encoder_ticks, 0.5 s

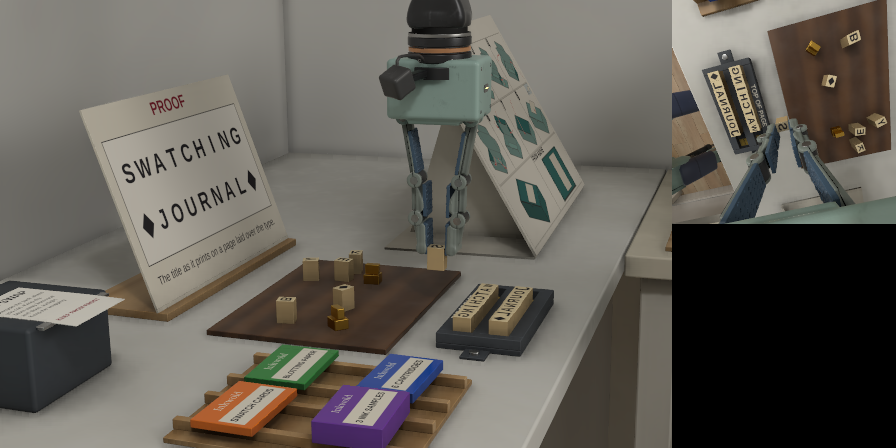R joints -18 23 -3 118 2 39 94, 434 113 82, 1 1 -100, 99 17 1, 17. Torso joints 317. Camera -37 1144 377, 49 -84 -24, -87 -49 -3
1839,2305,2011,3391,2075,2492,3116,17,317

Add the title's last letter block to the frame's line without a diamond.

1850,2251,1998,3507,2073,2436,3111,11,317
